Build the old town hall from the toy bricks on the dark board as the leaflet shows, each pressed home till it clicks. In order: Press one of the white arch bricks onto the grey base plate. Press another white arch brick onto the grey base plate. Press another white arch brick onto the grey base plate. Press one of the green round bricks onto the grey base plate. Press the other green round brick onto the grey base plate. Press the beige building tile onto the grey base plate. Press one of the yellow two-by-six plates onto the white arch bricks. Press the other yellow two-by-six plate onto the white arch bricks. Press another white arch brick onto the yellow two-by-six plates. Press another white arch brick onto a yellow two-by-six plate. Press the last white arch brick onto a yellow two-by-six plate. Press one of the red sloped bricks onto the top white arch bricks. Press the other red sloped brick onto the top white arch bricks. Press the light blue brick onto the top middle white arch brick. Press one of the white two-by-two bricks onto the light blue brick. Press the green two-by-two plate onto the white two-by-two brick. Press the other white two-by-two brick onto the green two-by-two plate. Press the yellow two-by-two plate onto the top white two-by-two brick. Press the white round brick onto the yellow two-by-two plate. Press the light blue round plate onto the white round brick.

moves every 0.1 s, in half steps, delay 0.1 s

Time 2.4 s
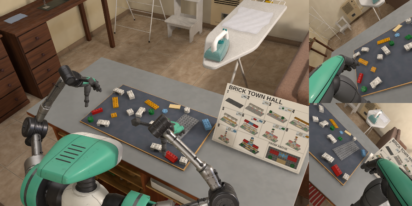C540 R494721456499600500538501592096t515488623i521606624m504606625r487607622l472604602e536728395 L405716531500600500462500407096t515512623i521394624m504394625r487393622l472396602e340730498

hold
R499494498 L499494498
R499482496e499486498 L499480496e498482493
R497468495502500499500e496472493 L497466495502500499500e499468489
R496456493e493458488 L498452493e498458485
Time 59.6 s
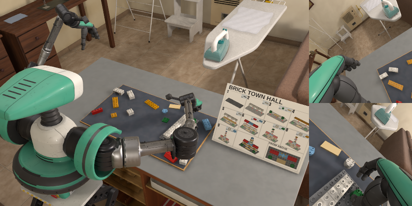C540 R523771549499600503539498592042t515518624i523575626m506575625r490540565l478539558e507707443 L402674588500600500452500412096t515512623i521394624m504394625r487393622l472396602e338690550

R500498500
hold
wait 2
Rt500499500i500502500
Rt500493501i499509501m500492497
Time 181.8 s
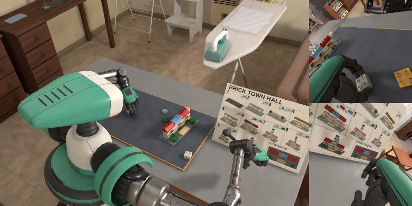C540 R580761453500600500588500547019t517523606i517570608m506543574r490540566l479539560e525708363 L439778573500600500454500589030t515476624i524431625m506431625r490460566l479461559e367710547

Lt501495499i499501499m500502498r500500499l500500499
Lt502486496i499503498m499504497r500500497l501500497
Lt502480494i498506498m499507497
L501498498t502482495i499508498r500500497l501499497
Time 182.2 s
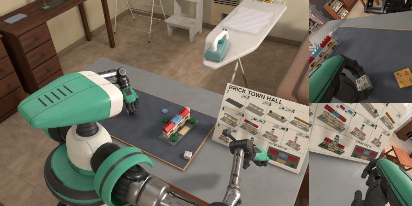C540 R580761453500600500588500547019t517523606i517570608m506543574r490540566l479539560e525708363 L439777573500600500454500589028t515475624i524432625m506432625r490460565l479461558e367710547

L506486495500496500500t501482495i499511498m500511497r500500497l501500497
L515472492500488500500r500500497l500500498
L534466483500470500500r500500497l500500498
L552466472500454500500r500500497l500500498
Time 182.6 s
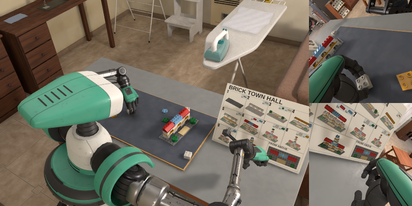C540 R580761453500600500588500547019t517523606i517570608m506543574r490540566l479539560e525708363 L440775572500600500451500587026t515474624i524432626m506433626r491460561l479461555e366709547

L565468464500442500500
L573466460501438498500r500499498l500499498
L575466458501436498500
L575468458501434498500
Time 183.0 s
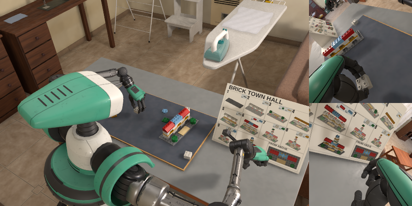C540 R580761453500600500588500547019t517523606i517570608m506543574r490540566l479539560e525708363 L453768565499600500421499562026t515474624i524433626m506433626r491460558l479461552e363707546

L575470458501434498500r499499499l500499499
L575472458500434500500e519490508
L578474457500434500500
L578474457500434500500r500498499l500499500
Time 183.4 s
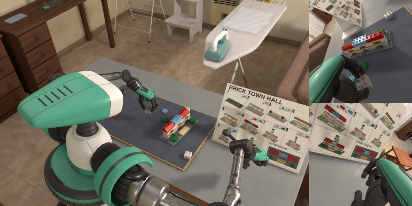C540 R580761453500600500588500547019t517523606i517570608m506543574r490540566l479539560e525708363 L469762556498600500402499519026t515474624i524433626m506433626r490459557l478459551e364706547

L578478457501434498500
L578480457502434499500
L580480457502432501500
L578482457502432501500
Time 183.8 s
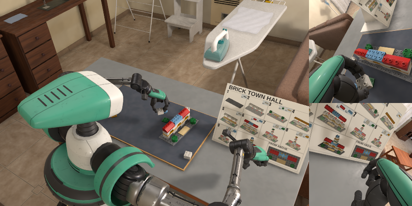C540 R580761453500600500588500547019t517523606i517570608m506543574r490540566l479539560e525708363 L485757547499600499404499472026t515474624i524433626m506433626r490457556l478458551e377707550

L572488461502438501500
L562496467502448501500e602506487
L545504476502462501500
L526510485502476501500
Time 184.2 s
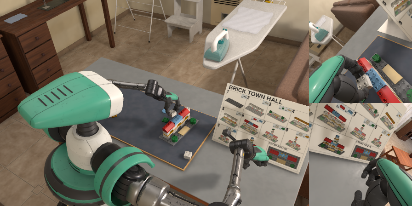C540 R580761453500600500588500547019t517523606i517570608m506543574r490540566l479539560e525707363 L500755539499600498425498433026t515474624i524433626m506433626r490457556l478458551e399710549

L511510493502488501500
hold
L500500500
hold
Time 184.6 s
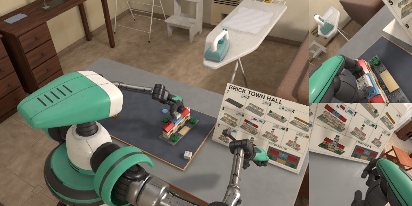C540 R580761453500600500588500547019t517523606i517570608m506543574r490540566l479539560e525707363 L503756537499600499434499425026t515474624i524433626m506433626r490457556l478458551e405711547

L500500500501500498500
L498506499
L498512501501498496500
L498514501
L500510500501500498500
